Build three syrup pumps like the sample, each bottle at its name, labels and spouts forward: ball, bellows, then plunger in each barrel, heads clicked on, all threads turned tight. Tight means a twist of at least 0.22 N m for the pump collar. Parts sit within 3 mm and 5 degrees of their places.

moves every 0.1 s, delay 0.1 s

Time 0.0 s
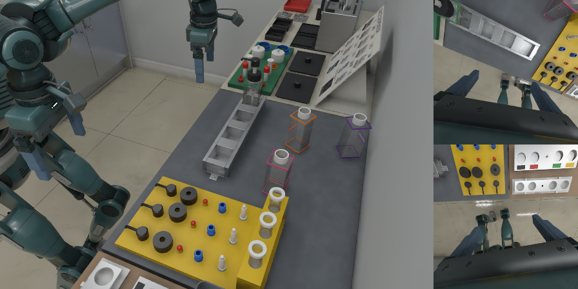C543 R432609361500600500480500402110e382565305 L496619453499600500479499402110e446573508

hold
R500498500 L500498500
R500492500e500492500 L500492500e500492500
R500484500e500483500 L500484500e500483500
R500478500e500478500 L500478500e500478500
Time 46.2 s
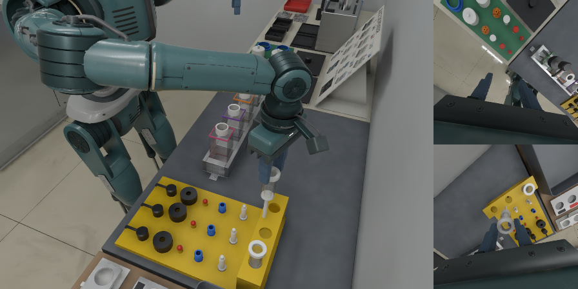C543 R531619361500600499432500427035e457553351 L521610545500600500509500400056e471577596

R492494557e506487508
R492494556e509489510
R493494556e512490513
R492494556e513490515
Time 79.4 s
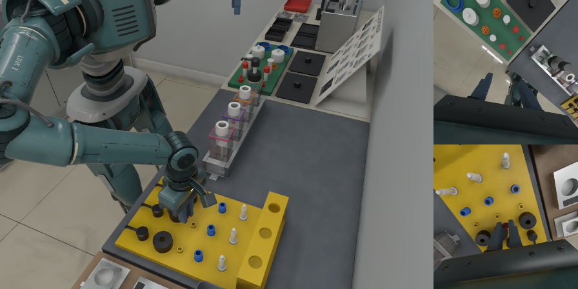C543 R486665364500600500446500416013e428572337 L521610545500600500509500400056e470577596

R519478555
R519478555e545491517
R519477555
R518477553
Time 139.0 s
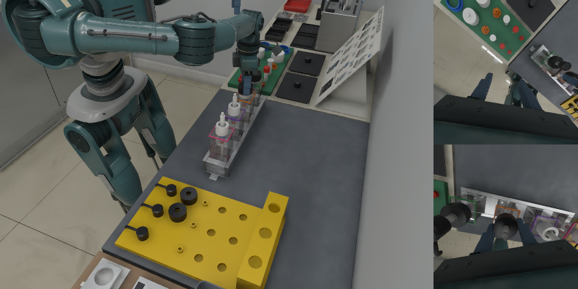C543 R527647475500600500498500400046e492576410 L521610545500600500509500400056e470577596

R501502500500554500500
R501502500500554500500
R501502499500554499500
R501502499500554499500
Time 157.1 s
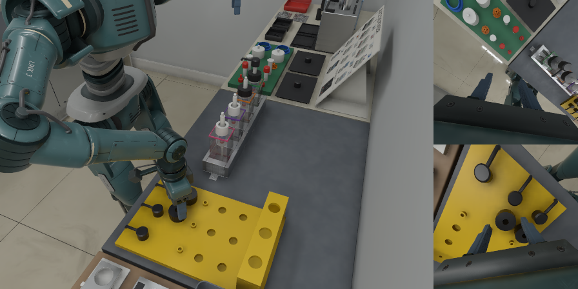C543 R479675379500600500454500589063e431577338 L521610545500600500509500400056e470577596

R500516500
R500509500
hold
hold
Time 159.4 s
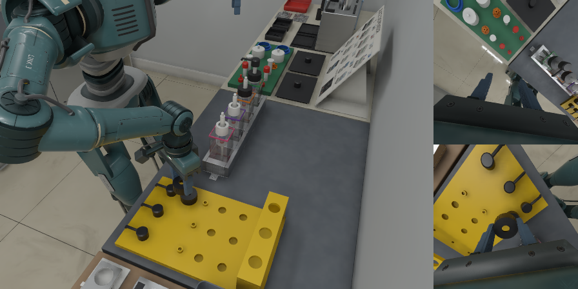C543 R482661386500600500438500579046e436572339 L521610545500600500509500400056e470577596

R523462542500467500500e542477519
R523461542500466500500
R523462543500467501500
R524467545501466501500
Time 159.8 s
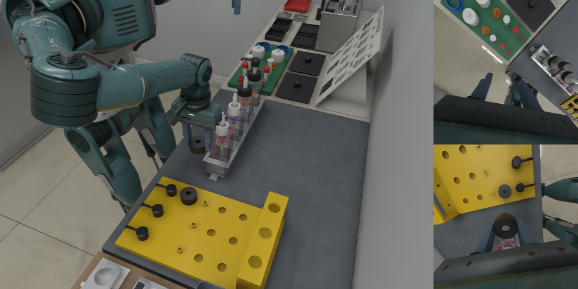C543 R494642407500600500405501532046e454562347 L521610545500600500509500400056e470577596

R525474547501463500500
R527484550501460499500
R528494552500459500500e539499544
R528500552500460500500e536501548
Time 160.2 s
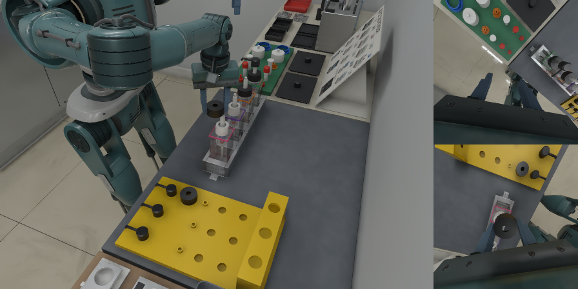C543 R505630428500600500403500476046e472558362 L521610545500600500509500400056e470577596

R527500549501461499500e529507544
R521500538501469499500e520507535
R514501526500479499500
R508501514500489499500
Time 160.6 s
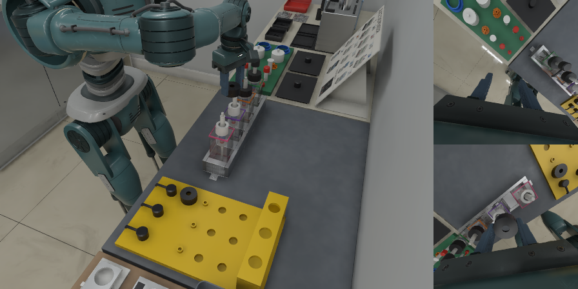C543 R515630449500600500431499428046e485560381 L521610545500600500509500400056e470577596

hold
R500500499501500500500
hold
hold
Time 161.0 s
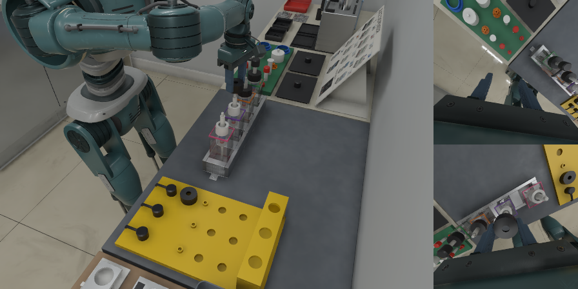C543 R517630452500600500438500421046e486560385 L521610545500600500509500400056e470577596

hold
hold
R500507500
R500514500
R500519500
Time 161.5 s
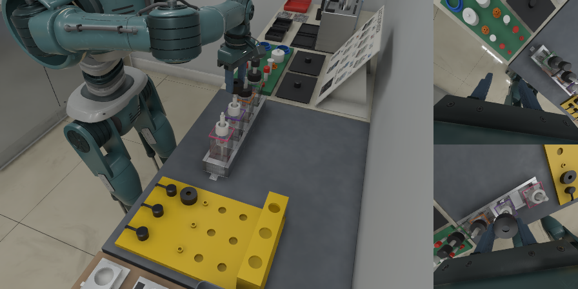C543 R517631452500600500438500422046e486561384 L521610545500600500509500400056e470577596

R500521500
R499521500
R500520500
R500517500
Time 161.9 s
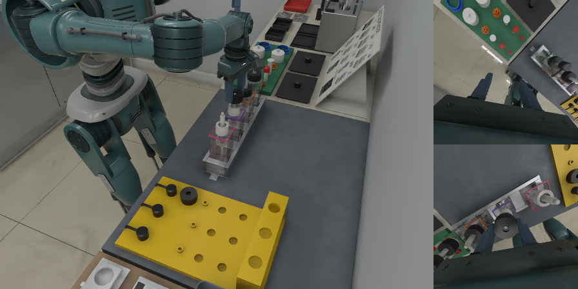C543 R517640452500600500438500422046e487566385 L521610545500600500509500400056e470577596

R500514500
R500510500
R500507500500504500500
R500504500500522500500
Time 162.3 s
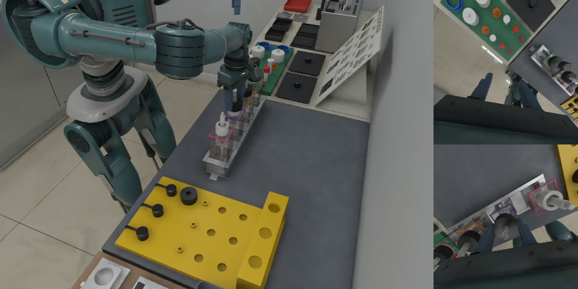C543 R517647452500600500438500422046e488569386 L521610545500600500509500400056e470577596

R500501500500542500500
R500501500500552500500
R500501500500554500500
R500501500500554500500
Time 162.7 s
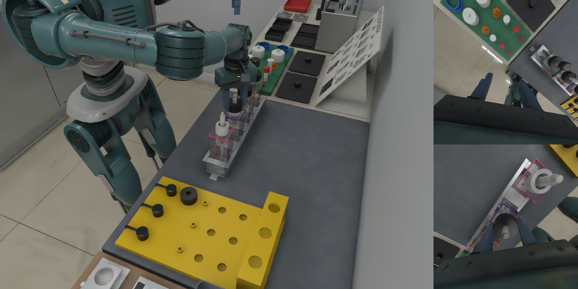C543 R517647452500600500407500464046e488570386 L521610545500600500509500400056e470577596

R500501500500553500500e500498501
R499501499500554500500
R499501499500553500500
R500502500500553500500
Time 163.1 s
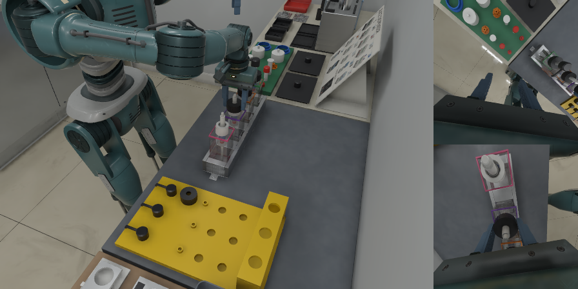C543 R517647452500600500410500544046e488570386 L521610545500600500509500400056e470577596

R500502500499554500500
R500501500499553499500
R500502500500553499500
R500502500500554500500
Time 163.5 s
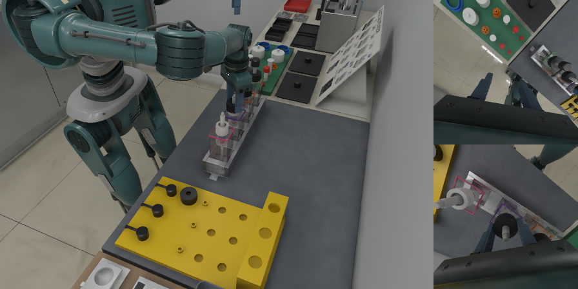C543 R517648452500600500469500595046e488570386 L521610545500600500509500400056e470577596

R500502500499553500500e500498501
R500502500499553500500
R500502500499553500500
R500502499499553500500
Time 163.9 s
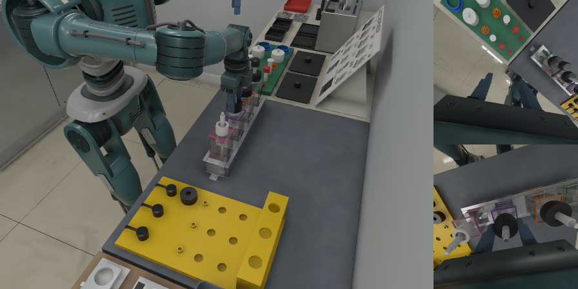C543 R517648452500600500549500587046e488570386 L521610545500600500509500400056e470577596

R500502499499552500500
R500502500499542500500
R500502500499529500510
R500502499499516500500
